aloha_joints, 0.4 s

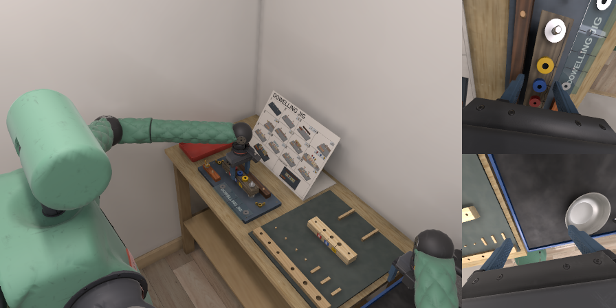R joints 59 49 -60 97 -109 97 -139, 811 -332 200, 0 0 -100, 0 -100 0, 110. L joints 42 56 -52 97 65 -88 -56, 754 436 73, -1 0 -100, -100 -2 1, 58. Torso joints 793. Camera 71 -575 1210, 41 65 -65, 85 -53 1
[0.734, 0.978, -0.909, 1.691, 1.134, -1.544, -0.980, 0.53, 1.032, 0.863, -1.055, 1.691, -1.907, 1.690, -2.424, 1.00, 0.793]

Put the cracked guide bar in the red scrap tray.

[0.735, 0.974, -0.935, 1.676, 1.129, -1.516, -0.980, 0.30, 1.032, 0.862, -1.055, 1.689, -1.907, 1.690, -2.425, 1.00, 0.794]
